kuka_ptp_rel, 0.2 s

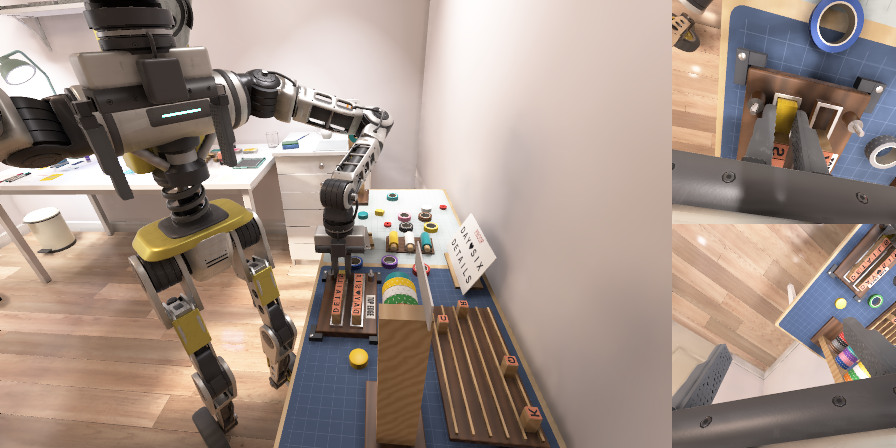R joints 123 34 -95 102 -60 98 -112, 387 -115 410, 0 0 -100, 0 100 0, 110. L joints 61 51 -93 118 61 -77 19, 337 183 46, 1 0 -100, 78 62 0, 17. Torso joints 475. Base. Camera 755 -224 526, -63 59 -51, 71 70 -5

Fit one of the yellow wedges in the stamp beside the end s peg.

R: PTP_REL {A1 -0.03, A2 -0.05, A3 -0.01, A4 -0.08, A5 -0.01, A6 0.01, A7 -0.03}
L: PTP_REL {A1 -0.45, A2 -0.18, A3 -0.22, A4 -0.57, A5 -0.45, A6 0.52, A7 -0.16}
L: GRIP(0.0)
